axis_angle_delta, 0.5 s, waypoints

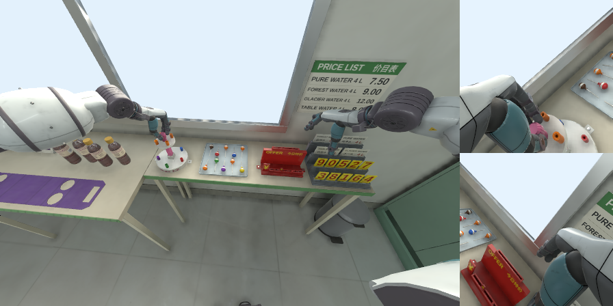R 569 -438 265, 10 2 -99, 98 15 10, 119, tips 21 -14 152, 30 130 154, 6 130 154. L 777 217 203, 0 1 -100, -90 44 1, 21, tips 23 -36 153, 30 -76 154, 6 -79 154. Base. Camera 173 -12 679, 67 -10 -74, -15 -99 0

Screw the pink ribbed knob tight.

right position: 0.0 0.0 -0.1; rotation: -0.14 0.99 0.01 0.1; thumb: 0.0 0.0 0.0; index: 0.0 0.0 0.0; middle: 0.0 0.0 0.0
left position: -0.1 0.2 0.1; rotation: -0.02 0.00 -1.00 35.9; gripper: 0.6; thumb: -0.1 -0.3 -0.1; index: 0.0 0.1 -0.1; middle: 0.1 0.2 -0.1
